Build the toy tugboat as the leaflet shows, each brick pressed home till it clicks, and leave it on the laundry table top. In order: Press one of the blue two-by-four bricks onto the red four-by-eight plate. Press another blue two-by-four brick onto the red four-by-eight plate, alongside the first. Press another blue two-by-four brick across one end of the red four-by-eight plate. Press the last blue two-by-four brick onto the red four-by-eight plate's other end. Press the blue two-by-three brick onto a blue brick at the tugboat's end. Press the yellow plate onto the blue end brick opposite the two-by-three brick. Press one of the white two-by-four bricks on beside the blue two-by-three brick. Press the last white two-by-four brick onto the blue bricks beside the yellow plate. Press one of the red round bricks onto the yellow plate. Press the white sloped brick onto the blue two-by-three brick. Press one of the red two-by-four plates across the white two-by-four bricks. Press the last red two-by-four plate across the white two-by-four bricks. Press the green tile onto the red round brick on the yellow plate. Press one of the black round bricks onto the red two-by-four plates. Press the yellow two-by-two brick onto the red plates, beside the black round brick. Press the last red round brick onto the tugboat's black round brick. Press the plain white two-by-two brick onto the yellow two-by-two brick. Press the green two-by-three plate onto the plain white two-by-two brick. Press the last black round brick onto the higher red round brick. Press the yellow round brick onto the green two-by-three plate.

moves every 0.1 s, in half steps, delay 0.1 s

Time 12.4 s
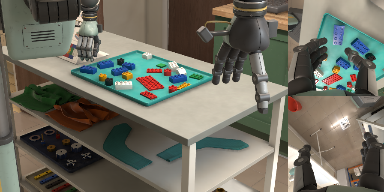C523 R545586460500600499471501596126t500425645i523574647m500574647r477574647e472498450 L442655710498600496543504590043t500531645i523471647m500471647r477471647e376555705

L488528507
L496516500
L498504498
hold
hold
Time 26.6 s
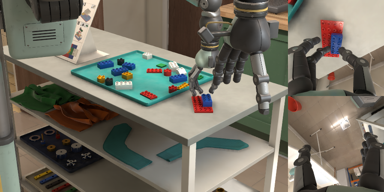C523 R545587459500600500471501596126t500425645i523574647m500574647r477574647e471497449 L553657629500600500600500499013t500513645i523449647m500482648r477449647e494555661

Li500480496r500481496
Li500481495r500481495
Li500482494m500502500r500483494
Li500486495r500486495
Li500489496r500490496
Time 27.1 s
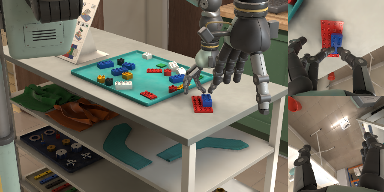C523 R545587459500600500471501596126t500425645i523574647m500574647r477574647e471497449 L553657629500600500600500499004t500512645i523421640m500490647r477421640e494555661

Li500492497r500493498
Li500493497r500494498
L496500500i500494497r500494498
L496506500i500494498r500494498
L498514500500502498500i500495498r500494498
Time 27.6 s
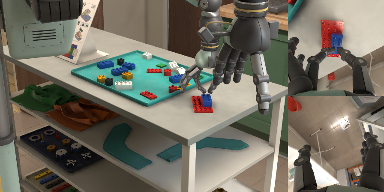C523 R545587459500600500471501596126t500425645i523574647m500574647r477574647e471497449 L553658629500600500600500499003t500512645i523409636m500490647r477410637e494555661

L498514502i500495498r500494497
L498512502i500494497r500494496
L496516502i500494496r500493496
L496522500i500494495r500494496
L498532500i500495496r500494496
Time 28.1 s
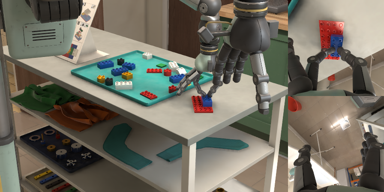C523 R545586459501600500471501596126t500425645i523574647m500574647r477574647e472497449 L553661629500600500600500498003t500512645i523400631m500491645r477400631e494557660

L500538500m500498503
Lt500498499m500499503
L498532502t500497499m500503503
L502516502m500505502
L504496502t500496499m500508501
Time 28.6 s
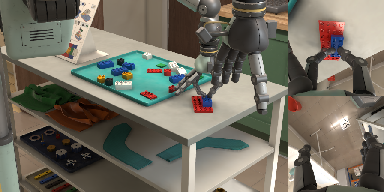C523 R545587459500600500471501596126t500425645i523574647m500574647r477574647e472498449 L553662629501600500600499498000t500510644i523397628m500495644r477396628e494558659

L500480502m500502502
L496468500t500501500m500495501e498476504
L492466500e502474502
L492474500e502486500
L496486500
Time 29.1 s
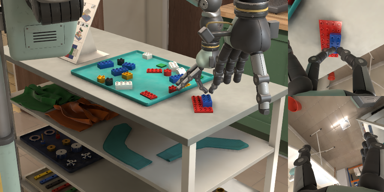C523 R545586459501600500471501596126t500425645i523574647m500574647r477574647e471498449 L553656629501600500600499498002t500511645i523397628m500491646r477396628e494553661

hold
hold
L498500502
Lt500501501
Lt500509504m500491503
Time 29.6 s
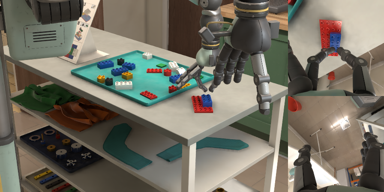C523 R545587459500600500471501596126t500425645i523574647m500574647r477574647e471498450 L554656629500600500600500498003t500511645i523397628m500490646r477396628e494553661

Lt500526506m500470506r500501501
Lt500551503m500449503
Lt500552498i500501501m500447497
Lt500543494m500462494
hold
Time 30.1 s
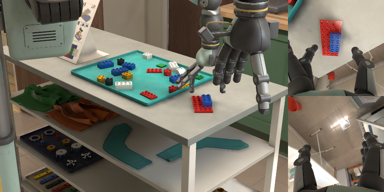C523 R545587459500600500471501596126t500425645i523574647m500574647r477574647e471498449 L554656629500600500600500498112t500563649i523397629m500433649r477397629e494553661

Lt500513496
hold
L496498504t500501499m500501500
L493494514500498500500t500496500m500505500
L485490531500496500500t500492500m500508500
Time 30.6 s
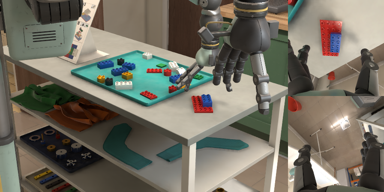C523 R545587459500600500471501596126t500425645i523574647m500574647r477574647e471498449 L553656630500600500600500498126t500573645i523398629m500428647r477397629e493553662

L475490559500488502500t500490500m500510500
L466496582498480502500t500490499m500510499
L460500596498476502500t500492499m500510499
L457502600500474502500t500493499m500510499
L459504598500472502500t500494500m500511500
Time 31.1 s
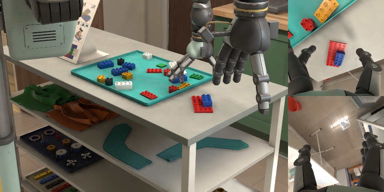C523 R545586460500600500471501596126t500425645i523574647m500574647r477574647e471498449 L545655651499600500599501516098t500560645i523398629m500445646r477397629e484552678

L459504598500472502500t500494500m500506500
L459504600500472502500t500493500m500506501
L459504598498472502500t500492500m500505500e456498544
L462508588498476502500m500501500
L469510572500482502500t500494500i500502502m500514499r500502501
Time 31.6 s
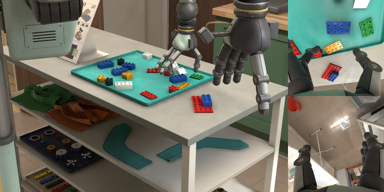C523 R545587460500600500471500596126t500425645i523574647m500574647r477574647e471498449 L534657677497600498591503541080t500551645i523398629m500454647r477397629e471552692

L480514547t500502500i500499500m500501500r500501500
L489518525500496500500t500500499r500500499
L494512508t500497499r500498499
Lt500496500r500499500
hold
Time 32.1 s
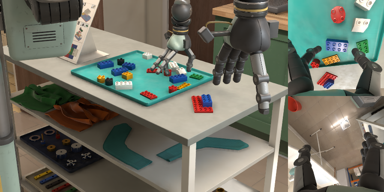C523 R545587460500600500471501596126t500425645i523574647m500574647r477574647e471498450 L532660684497600498589504545075t500548645i523398630m500455647r477397628e468554694

Lr500501501
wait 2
Lr500499499
L500500498
hold
L498498500
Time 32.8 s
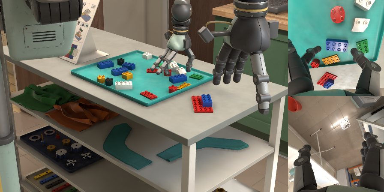C523 R545587460500600500471501596126t500425645i523574647m500574647r477574647e471498450 L532660684497600498589504545074t500547645i523398630m500455647r477399630e469554694

hold
hold
L498510500502502500500
L498522500
L498524500
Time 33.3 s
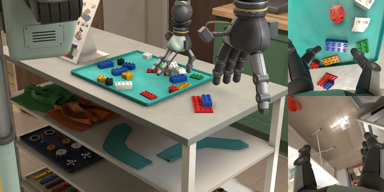C523 R545587460500600500471501596126t500425645i523574647m500574647r477574647e471498450 L532662684497600499590504544074t500547645i523398630m500455647r477399630e470556693

L498518500
L498514500
L498510500
hold
hold
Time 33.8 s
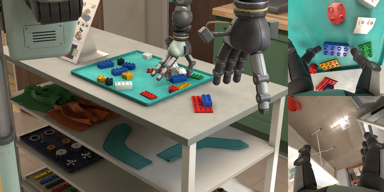C523 R545587460500600500471501596126t500425645i523574647m500574647r477574647e471498450 L532666684497600499590504544074t500547645i523398630m500455647r477399630e470558692

hold
Lt500498500i500499499m500504500
L498500500t500494500m500507500
Lt500491500m500510500
Lt500490500m500505500
Lt500496500m500505500
Lt500499500i500499499m500505500r500499499
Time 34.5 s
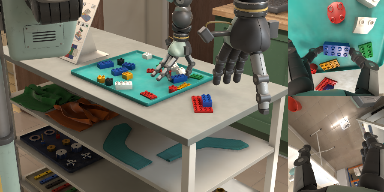C523 R545587460500600500471501596126t500425645i523574647m500574647r477574647e471498450 L532666684497600499590504544061t500540645i523399631m500462647r477399630e470558692

Lt500495499i500501501m500514498r500501501
Lt500489498i500504504m500520496r500504504
Lt500487498i500507506m500520496r500507506
Lt500485498i500508506m500521496r500508506
hold
Li500506504r500506504
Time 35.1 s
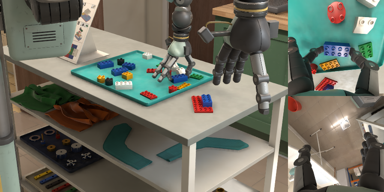C523 R545587460500600500471501596126t500425645i523574647m500574647r477574647e471498450 L532666684497600499590504544058t500540645i523407637m500464647r477407637e470558692

Li500506504r500507504
L496490500i500507504m500521495r500507504
L498474500r500506504
L501460486500496498500i500504502r500506503
L506452462500486500500i500504502
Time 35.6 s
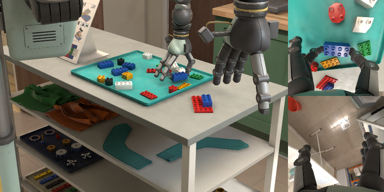C523 R545587460500600499471501596126t500425645i523574647m500574647r477574647e471498450 L532662682497600499589503545058t500540645i523416642m500464646r477416643e469555693

L513458437500470500500
L518470419500454500500i500504502r500503501
L520486411500444500500
L522494407500440500500e540508462
L518498409500442500500i500502501r500502501e544496458
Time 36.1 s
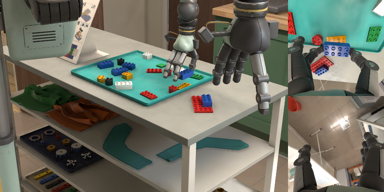C523 R545587459500600499471501596126t500425645i523574647m500574647r477574647e471498449 L538655661498600498562503578058t500540645i523420644m500464646r477421645e476555687

L520496409500442500500e542500454
L518496411500442500500e542502452
L518498411500442500500e542504448
L518500417500448500500e536510448
L515506427500458500500e534516450
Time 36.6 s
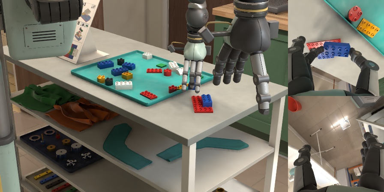C523 R545587459500600500471501596126t500425645i523574647m500574647r477574647e471498449 L544655636499600497514503599058t500540645i523421645m500464646r477423645e486556674

L510512449500474500500
L505516474500488498500
L500514492
hold
hold
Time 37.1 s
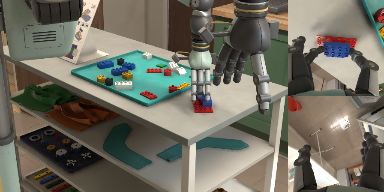C523 R545587460500600500471501596126t500425645i523574647m500574647r477574647e471498450 L545658629500600497502503600058t500540645i523421645m500464646r477423645e489559669

hold
hold
hold
hold
hold
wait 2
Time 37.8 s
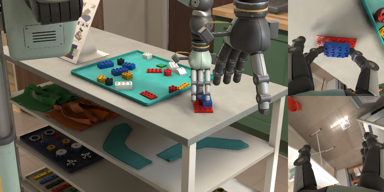C523 R545587459500600500471501596126t500425645i523574647m500574647r477574647e471498450 L545658629500600497502503600058t500540645i523421645m500464646r477423645e489559669

hold
L496498502
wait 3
L496500500498500500500
L494502498
L494502498498498502500
L494500498498498502500
L496504500498500500500
